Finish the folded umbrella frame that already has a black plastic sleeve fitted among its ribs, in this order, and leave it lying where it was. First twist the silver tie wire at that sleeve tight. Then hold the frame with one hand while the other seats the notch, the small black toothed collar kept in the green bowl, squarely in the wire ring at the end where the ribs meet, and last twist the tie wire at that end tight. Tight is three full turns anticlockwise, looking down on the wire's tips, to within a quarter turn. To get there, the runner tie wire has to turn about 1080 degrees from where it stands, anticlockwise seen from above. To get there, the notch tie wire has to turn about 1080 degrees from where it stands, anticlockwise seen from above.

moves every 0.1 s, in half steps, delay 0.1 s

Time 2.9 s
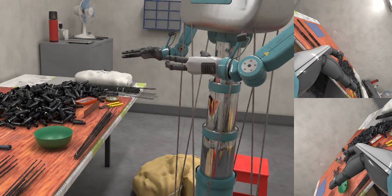C515 R485551628430500429430520569096t515488623i521606624m504606625e562491673 L531537516467492594593483531096t515512623i521394624m504394625e620490485

hold
Rm500498500
Ri498500500m500481499
Ri496500500m500456485
Ri495500500m501444462
Rm502458456
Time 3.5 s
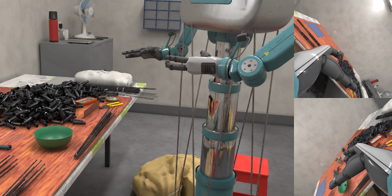C515 R485551628430500429430520569087t515488623i518605624m504573618e562491673 L531537516467492594593483531096t515512623i521394624m504394625e620490485

Ri498500500m502481468
hold
Rm501499493
Rm500500495
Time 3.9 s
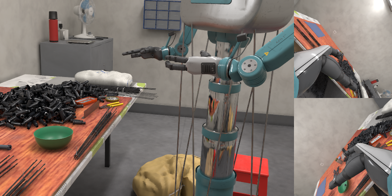C515 R485551628430500429430520569072t515488623i516605624m506543579e562491673 L531537516467492594593483531096t515512623i521394624m504394625e620490485

hold
R497502501504498499500
R492504504511496500500
R487506506518494498500
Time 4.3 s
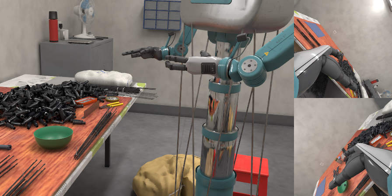C515 R485552629431502428429518568072t515488623i516605624m506544574e562491673 L531537516467492594593483531096t515512623i521394624m504394625e620490485

R482508509526492499500
R478512509532490499500e483492517
R473514512539486497500e478490522
R468514514546482497500e476488526
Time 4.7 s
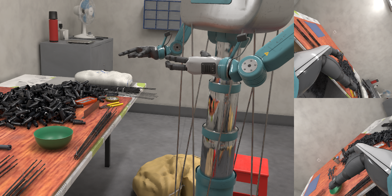C515 R480555630437521425424503565072t515488623i516605624m506544574e558489677 L531537516467492594593483531096t515512623i521394624m504394625e620490485

R466514518553478500500e474486527
R464514517558474499500e471482528
R464514519561472500500e466480530
R463514521565466502500e463478532
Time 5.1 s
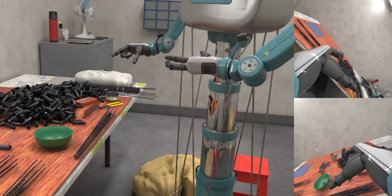C515 R474559634449548429415483550072t515488623i516605624m506544574e554486681 L531537516467492594593483531096t515512623i521394624m504394625e620490485

R460510524569462503500e462476531
R460506524573458504500e460472530
R460504524572452506500e453470530
R453500524571446504500e443468529
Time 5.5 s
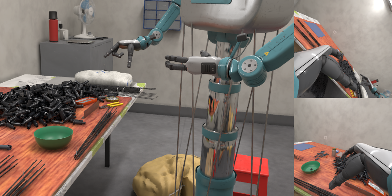C515 R466562640465579449407464509072t515488623i516605624m506544574e546481688 L531537516467492594593483531096t515512623i521394624m504394625e620490485

R447500519567442496500e433468523
R449500507560440487500e425474514
R460500499552438484500e428480505
R477496494546434484500e435484498
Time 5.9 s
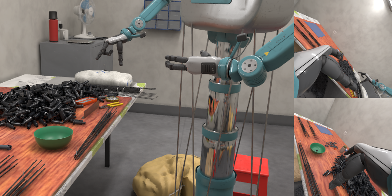C515 R457563644485597480414477454072t515488623i516606624m506544574e532475693 L531537516467492594593483531096t515512623i521394624m504394625e620490485

R486486493539428484500e438484495
R491474495534424487500e441482494
R494462498527422488500e443478495
R496452501520420490500e445474493
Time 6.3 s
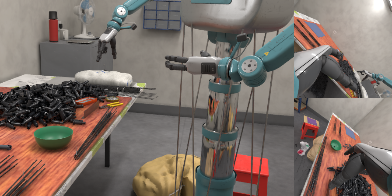C515 R454559643498600504450503413072t515488623i516605624m506544574e518471692 L531537516467492594593483531096t515512623i521394624m504394625e620490485

R499442504514420490500e450474493
R500434506510422491500e454472492
R501430509505426493500e458472494
R503430510500430494500e462472493
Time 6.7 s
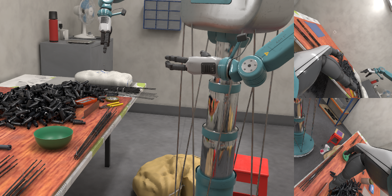C515 R454544645498599513513513402072t515488623i516605624m506544574e506464690 L531537516467492594593483531096t515512623i521394624m504394625e620490485

R503430510496434492500e466470494
R505430510494440492500e468474493
R505434510492446493500
R505440510491452495500
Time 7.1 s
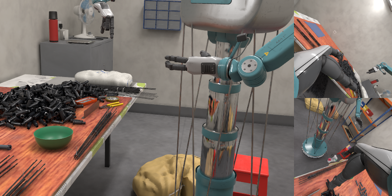C515 R454531646497600509551509415072t515488623i516606624m506544574e501459690 L531537516467492594593483531096t515512623i521394624m504394625e620490485

R505448510491458495500
R505454510493466495500
R504464508495474496500
R504472506495480496500
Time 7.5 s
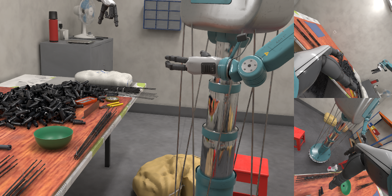C515 R455520648498600502574503433072t515488623i516605624m506544574e497455689 L531537516467492594593483531096t515512623i521394624m504394625e620490485

R503484503497488497500
R501492503
hold
R500500500500500500500
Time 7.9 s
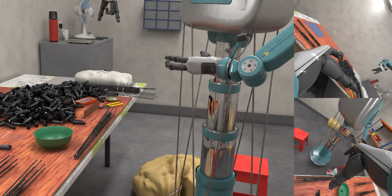C515 R456517649500600500579500438072t515488623i516606624m506544574e496453689 L531537516467492594593483531096t515512623i521394624m504394625e620490485

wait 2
R500502500 L500502500
R500508500e503520497 L500508500e498506499
R500516500e503532497 L500516500e499514497
R500524500e503538497 L500522500e499522496
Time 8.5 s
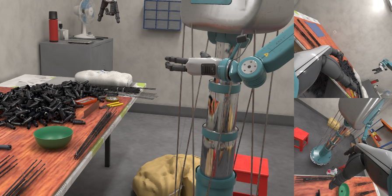C515 R456518649500600500579500438072t515488623i516606624m506544574e496454689 L531538516467492594593483531096t515512623i521394624m504394625e620490485

R498528499e501542496 L500530500e501528496
R500536500e501548496 L500536500e501536498
R500544500e501552496 L500544500e498542499
R500550500e501556496 L500550500e496544501
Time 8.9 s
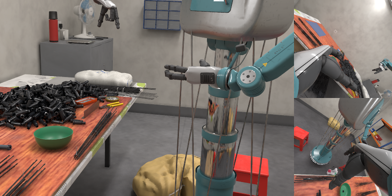C515 R456525649500600500579500438072t515488623i516605624m506544574e497463688 L531545516467492594593483531096t515512623i521394624m504394625e620496485

R500552500e502556494 L500552500e493546502
R500546500e501550496 L500546500e496542501
R500540500e501544498 L500540500e499540497
R500540500e501544498 L500540500e501540496
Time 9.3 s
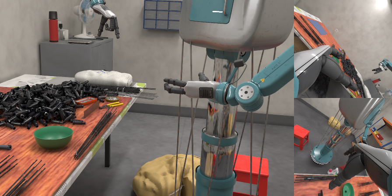C515 R456536649500600500579500438072t515488623i516606624m506544574e497475687 L531556516467492594593483531096t515512623i521394624m504394625e618506485

R500542500e501548498 L500542500e501540496
R500542500e501548498 L500542500e499542497
R500544500e501546498 L500544500e499542497
R500542500e501546498 L500542500e501542496
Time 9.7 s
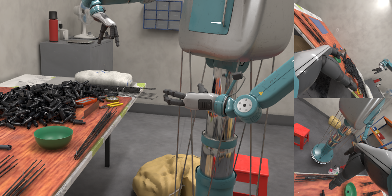C515 R456545649500600500579500438072t515488623i516606624m506544574e497485687 L531565516467492594593483531096t515512623i521394624m504394625e618515485

R500542500e501548498 L500542500e501542496
R500544500e499548497 L500544500e499542497
R500544500e499546497 L500544500e499542497
R500542500e501546498 L500542500e499540496
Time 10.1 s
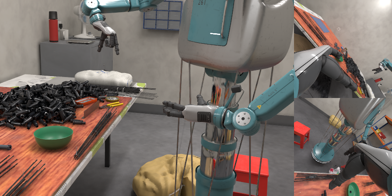C515 R456554649500600500579500438072t515488623i516606624m506544574e498495687 L531574516467492594593483531096t515512623i521394624m504394625e618524484

R500540500e501544498 L500540500e501540496
R500542500e499546497 L500542500e499542497
R500542500e499546497 L500542500e499542497
R501540498e499544497 L500540500e499540496
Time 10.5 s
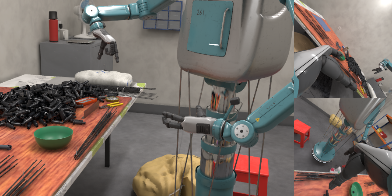C515 R456563649500600500579500438072t515488623i516606624m506544574e498505686 L531583516467492594593483531096t515512623i521394624m504394625e618533483

R501538498e499542497 L500540500e500538494
R500542500e499546497 L500544500e499540496
R501542503501500498500e499546497 L500542500e501542496
R500544500e499546497 L500542500e501542496
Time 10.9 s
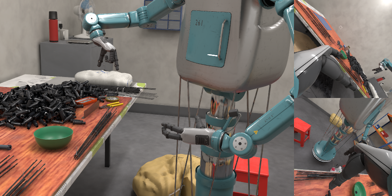C515 R456572649500600500579500438072t515488623i516605624m506544574e498514686 L531592516467492594593483531096t515512623i521394624m504394625e618541482

R500544500e501548498 L500542500e499542496
R500544500e501548496 L500542500e499542496
R500542500e501546498 L500542500e499540496
R500540500e501546498 L500540500e500540494
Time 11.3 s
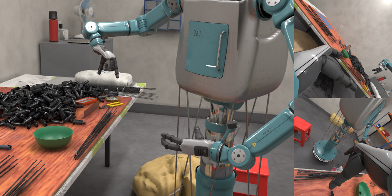C515 R456581649501600500579500438072t515488623i516606624m506544574e498525686 L531601516467492594593483531096t515512623i521394624m504394625e618550481

R500540500e501548498 L500542500e500540494
R500542500e501548496 L500542500e500540494
R500544500e501548496 L500542500e498540495
R500540500e501546496 L500540500e500538494
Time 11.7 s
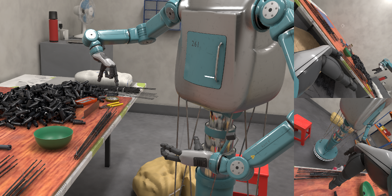C515 R456590649501600500579500438072t515488623i516606624m506544574e498535685 L531610516467492594593483531096t515512623i521394624m504394625e618559480

R500540500e503546497 L500542500e498540493
R500540500e503548497 L500540500e498540493
R500536500e503548497 L500536500e501536490
R500528500e503546497 L498528499e505534487
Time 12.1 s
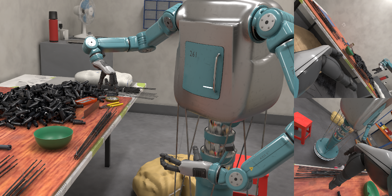C515 R456599649501600500579500438072t515488623i516606624m506544574e499545684 L531618516467492594593483531096t515512623i521394624m504394625e617568479

R500522500e503536497 L498520499e503524491
R500514500500500500500e503522497 L501512498e502514494
Re503510499
hold
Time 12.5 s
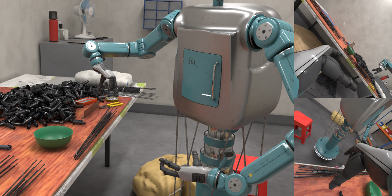C515 R456602649500600500579500438072t515488623i516606624m506544574e499553684 L531622516467492594593483531096t515512623i521394624m504394625e618573477

hold
R500502500500514500500t500502501i500498501e509496505
R500504500500528500500t500507501i499493501e517490512
R500506500500538500500t500512501i499489501e525484519
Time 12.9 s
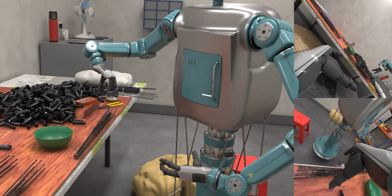C515 R456602649500600500574500433071t515488623i516604624m506544574e500553684 L531622516467492594593483531096t515512623i521394624m504394625e618573477

R498508499500546500500t500513501i500488501e532492518
R498510499499552502500t500510500i500487500
R500512500499556502500t500505499i500487500
R500514500500560500500t500503498i500488500
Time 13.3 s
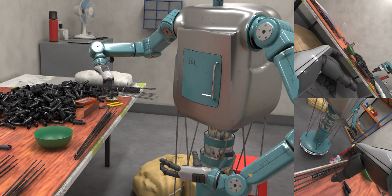C515 R455604649500600500547500412048t515503625i515588625m506544574e506552687 L531622516467492594593483531096t515512623i521394624m504394625e618573477

R500516500498562499500t500508500i500488500
R500516500500566500500t500512500i500488500
R500516500500568500500t500511500i500488500
R499518502500570500500t500510500i500489500
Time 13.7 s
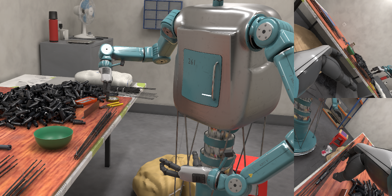C515 R455607649500600500501500400032t515512625i515573625m506543574e519559686 L531622516467492594593483531096t515512623i521394624m504394625e618573477

R499520502500570500500t500509500i500495500
R500520500500570500500t500510500i500496500
R500520500499572502500t500510500
R500520500499572502500t500502499i500494499
